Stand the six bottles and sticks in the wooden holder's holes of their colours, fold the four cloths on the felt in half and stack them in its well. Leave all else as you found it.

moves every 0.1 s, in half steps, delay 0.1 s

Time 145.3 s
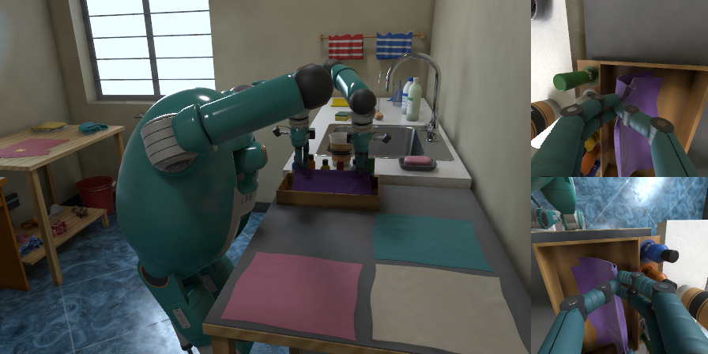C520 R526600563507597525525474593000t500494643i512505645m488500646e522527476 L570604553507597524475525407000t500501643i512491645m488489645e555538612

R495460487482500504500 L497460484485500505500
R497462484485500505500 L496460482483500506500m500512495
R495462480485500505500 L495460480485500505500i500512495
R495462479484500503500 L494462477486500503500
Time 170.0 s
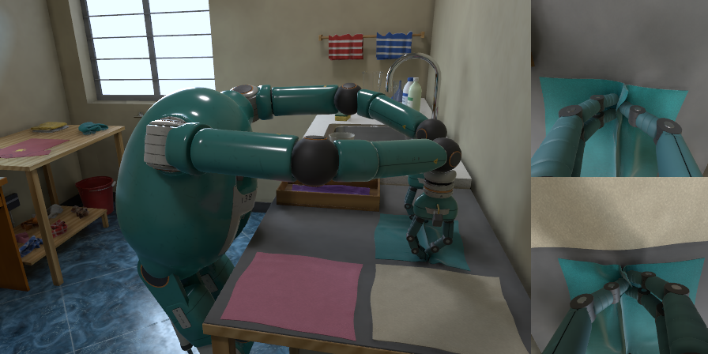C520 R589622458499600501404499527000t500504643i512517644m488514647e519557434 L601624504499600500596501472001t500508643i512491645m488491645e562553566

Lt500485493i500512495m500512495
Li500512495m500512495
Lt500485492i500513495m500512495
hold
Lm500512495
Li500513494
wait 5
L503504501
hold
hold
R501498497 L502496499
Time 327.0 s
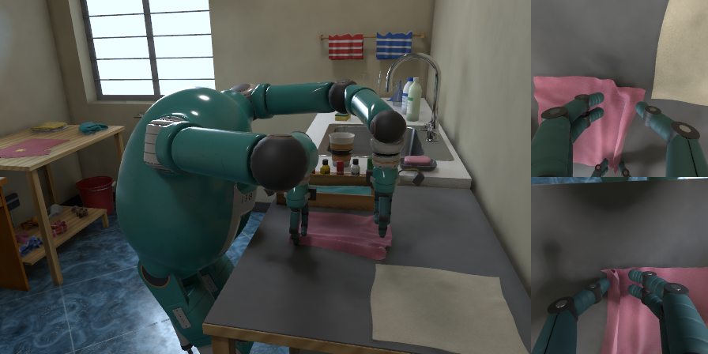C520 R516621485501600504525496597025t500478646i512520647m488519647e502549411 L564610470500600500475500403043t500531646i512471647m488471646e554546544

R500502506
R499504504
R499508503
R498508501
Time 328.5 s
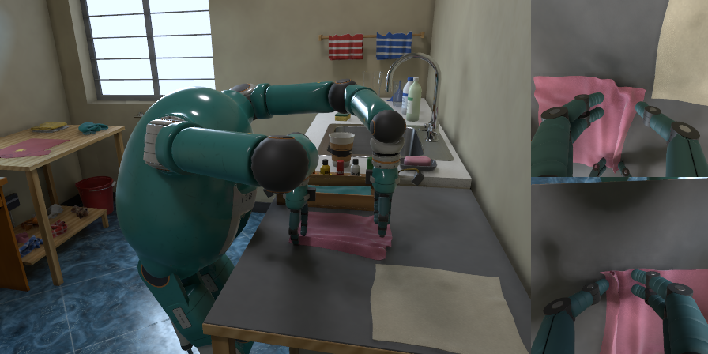C520 R516622485502600504525496597032t500476644i512526646m488526647e502550410 L564610470500600500475500403043t500531646i512471647m488471646e554546544

R497506492t500485502i500506500m500504500
R497506491t500483502i500504500m500503500
R497506491t500484502i500502500m500502500
R497506491t500483501i500502500m500503500
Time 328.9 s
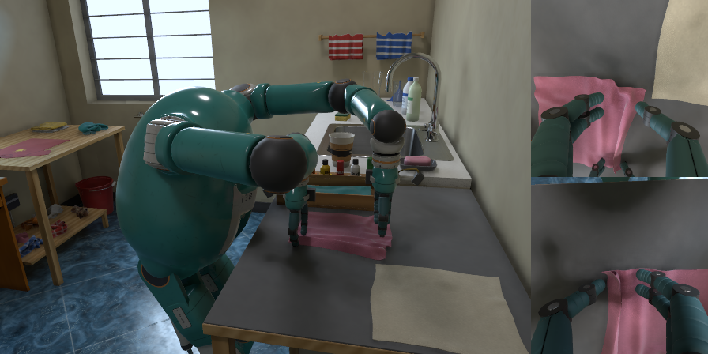C520 R516622484502600504525496597044t500469645i512532647m488531647e502550410 L564610470500600500475500403043t500531646i512471647m488471646e554546544

Rt500484501
R497506492t500484501i500503500m500504500
R497506491t500486501i500503500
Rt500486500i500504500m500504500
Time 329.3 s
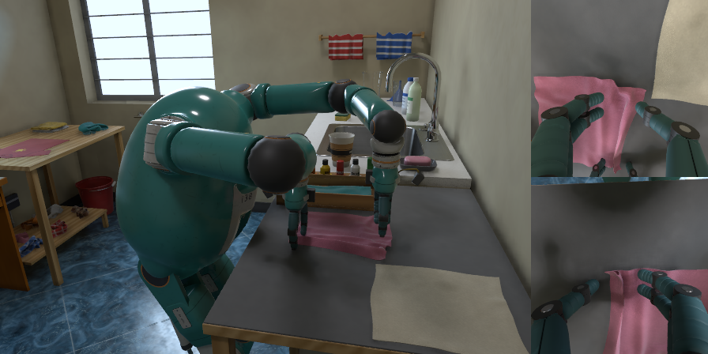C520 R515622483502600504525496597056t500460645i512534647m488534647e501549409 L564610470500600500475500403043t500531646i512471647m488471646e554546544

R497508492
R497508491t500489500i500504500m500504500
R497506491
R499506490t500492501
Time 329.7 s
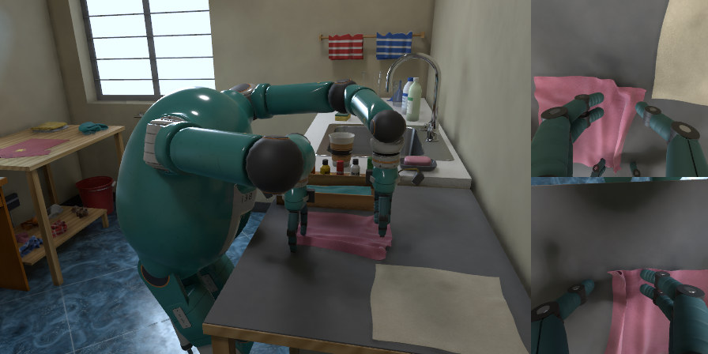C520 R515622482502600503525496597065t500455645i512537646m488537647e500549408 L564610470500600500475500403043t500531646i512471647m488471646e554546544

Rt500494501
Rt500496501
R499500496
R499490496t500497500
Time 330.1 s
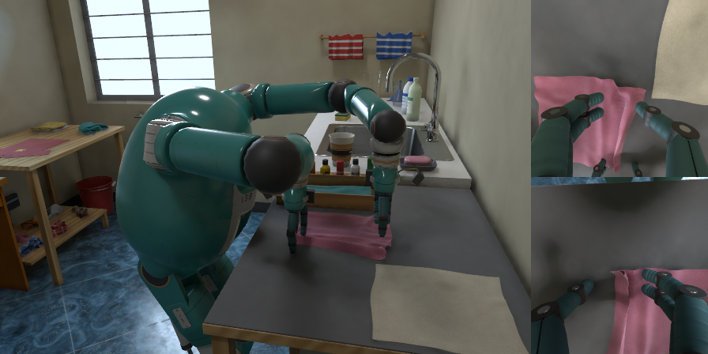C520 R515622481501600503525497597067t500454646i512539646m488539647e500549408 L564610470500600500475500403043t500531646i512471647m488471646e554546544

R499476498t500499500
R500466500502500499500t500506500
R500464500t500507500e492470496
R500466500t500507500
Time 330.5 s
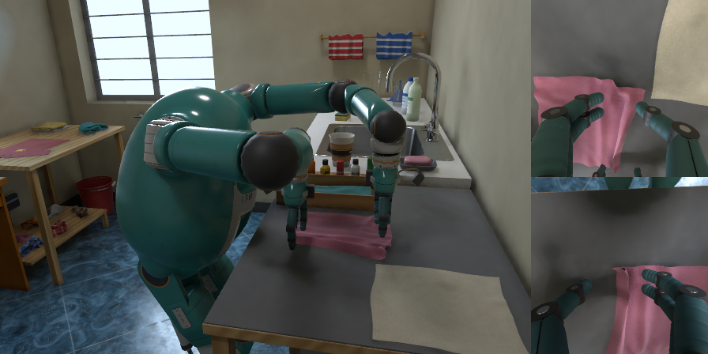C520 R515617481502600504526496597067t500454646i512539646m488539647e498544407 L564610470500600500475500403043t500531646i512471647m488471646e554546544

R500470500
R502476499
R500488500
hold
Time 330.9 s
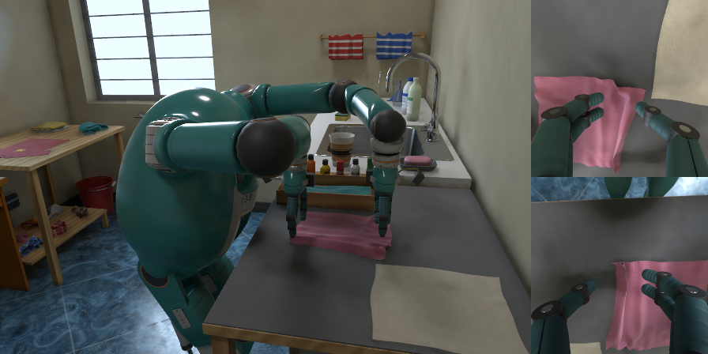C520 R515611481502600504526495597062t500459646i512539646m488539647e497541407 L564610470500600500475500403043t500531646i512471647m488471646e555547544

hold
hold
R501502504t500508500i500492500m500492500
R502502506t500512500i500488500m500488500
R503504508t500512500i500488500m500488500
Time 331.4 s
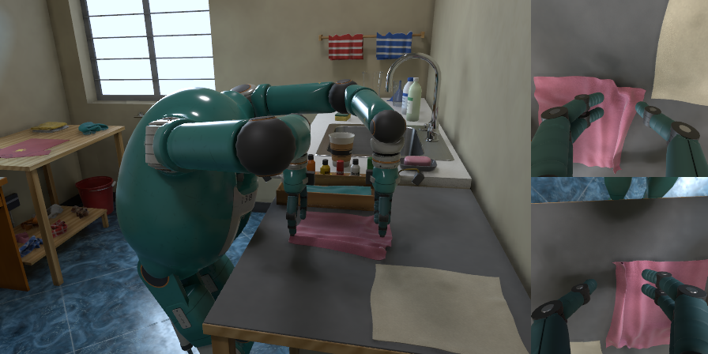C520 R515611482502600504525495597055t500463646i512535647m488535647e498541407 L564610470500600500475500403043t500531646i512471647m488471646e555547544

R503504508t500513500i500488500m500488500
R503504509t500503499i500499500m500499500
R503506509t500511497i500493498m500492498
R503508509t500504500i500497500m500496500
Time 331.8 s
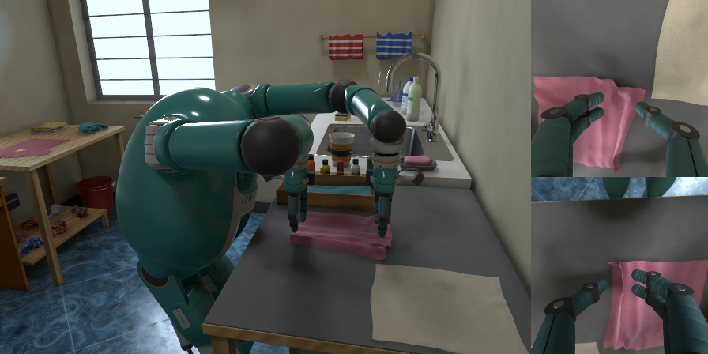C520 R515611483501600504525495597033t500475646i512525647m488525647e500542409 L564610470500600500475500403043t500531646i512471647m488471646e555547544

R503508509498500501500t500504500i500496500m500495500
R503508509i500497501m500497501
R503508509t500507498i500495499m500495499
R501510508t500519492i500487495m500486495
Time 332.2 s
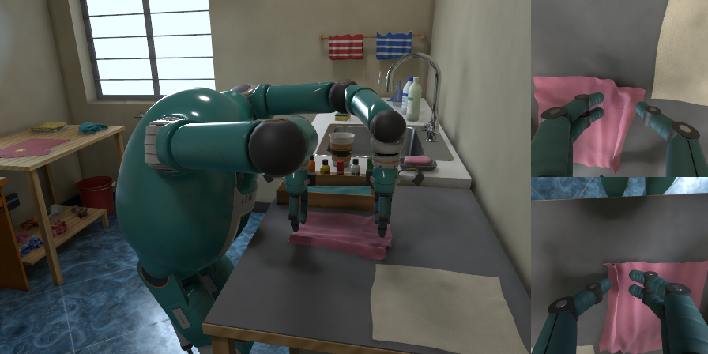C520 R516613485501600503526496597023t500480645i512520646m488520647e503543411 L564610470500600500475500403043t500531646i512471647m488471646e555547544

R500510506t500503499i500497499m500496499
R502510506t500493503i500502502m500503502
R502510506m500507503
R501510504
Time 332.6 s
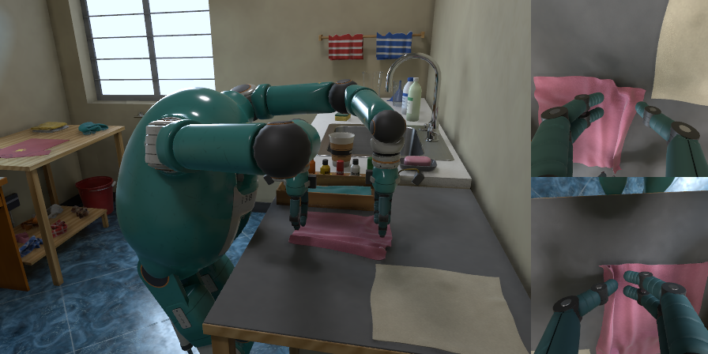C520 R516615487501600503525496597014t500484644i512516646m488515646e504545413 L564610470500600500475500403043t500531646i512471647m488471646e555547544

R501510502
R499508503i500501500
R501506502498500501500
R501506502
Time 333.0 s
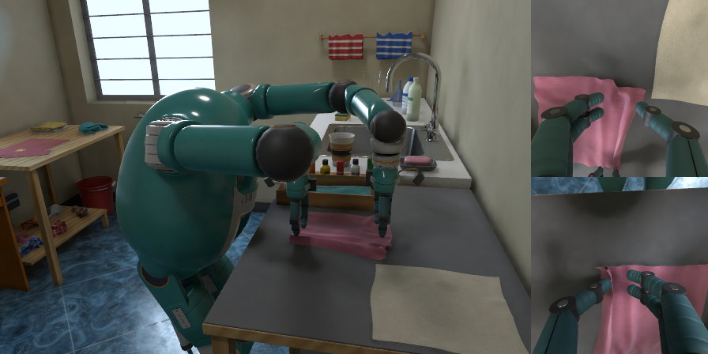C520 R516617488501600503525497597021t500480646i512518647m488518647e505546414 L564610470500600500475500403043t500531646i512471647m488471646e555547544

R501506502
R500508500
R500508500
R501510502
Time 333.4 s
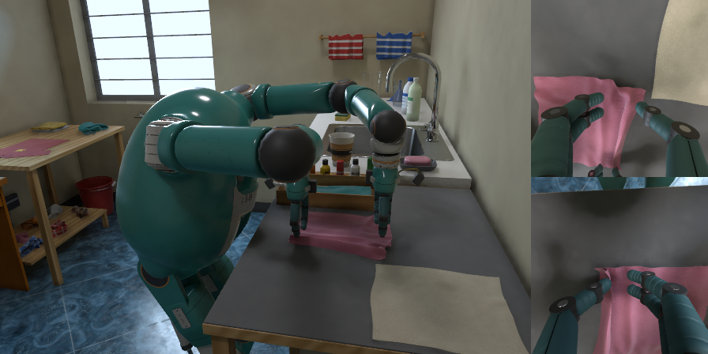C520 R517619488501600503526497597021t500480646i512519647m488518647e506547414 L564610470500600500475500403043t500531646i512471647m488471646e555547544

R501510502
R501510502
R501510502
R499510503
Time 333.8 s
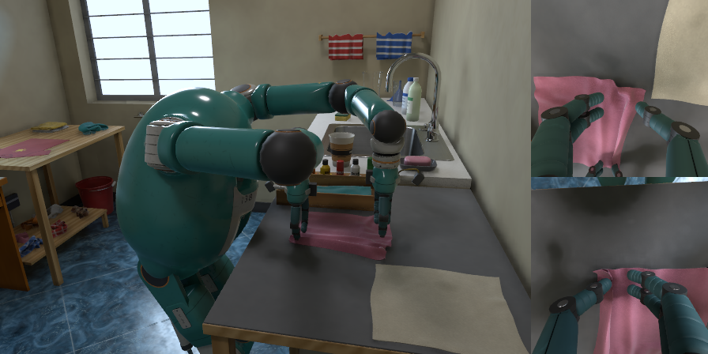C520 R517621488501600503525497597021t500480646i512519647m488518647e506549414 L564610470500600500475500403043t500531646i512471647m488471646e555547544

R499508503
R501508502
R501510502
Rt500501500
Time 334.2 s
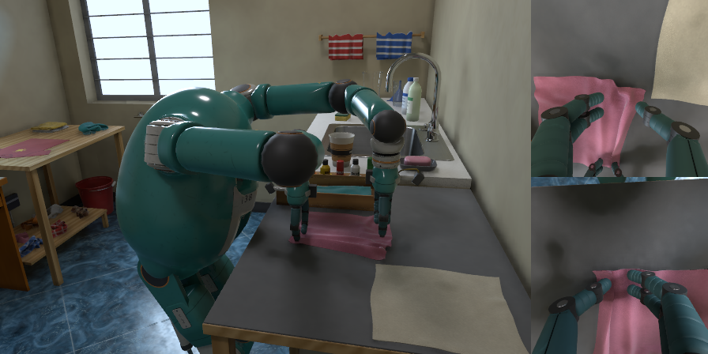C520 R517622488501600502526498597021t500480645i512519647m488518647e507549415 L564610470500600500475500403043t500531646i512471647m488471646e554547544

L500500500
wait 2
R500508500t500498501i500502500m500503500
Rt500496501i500504500m500505500
R499508498t500495501m500504500
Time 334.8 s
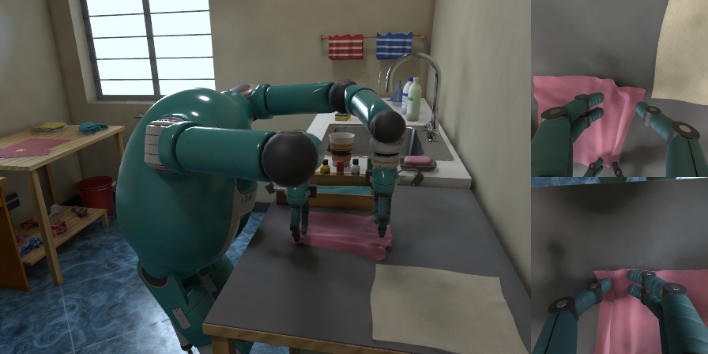C520 R517622488501600502526498597023t500480645i512520647m488520647e507549415 L564610470500600500475500403043t500531646i512471647m488471646e555547544

R499508496t500493501i500504500m500504500
R498508494t500492501i500503500m500503500
R497508492t500489502i500503500m500503500
R497508492t500487502i500503500m500503500
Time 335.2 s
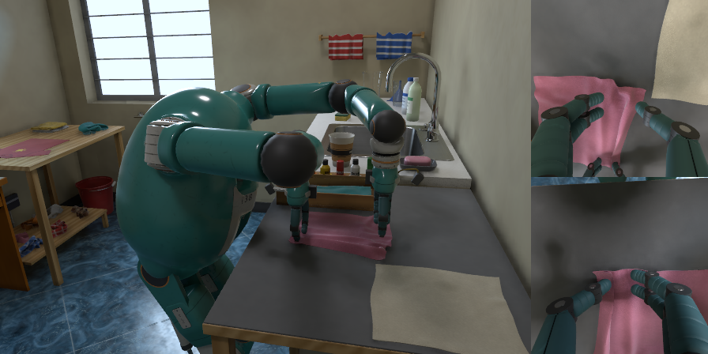C520 R517622488501600502525497597027t500480644i512524647m488524647e506549414 L564610470500600500475500403043t500531646i512471647m488471646e555547544

R497506491t500485503i500504500m500503500
R497506491t500483503i500505500m500503500
R497506492t500484502i500505500m500503500
R497506492t500484502i500504500m500504500
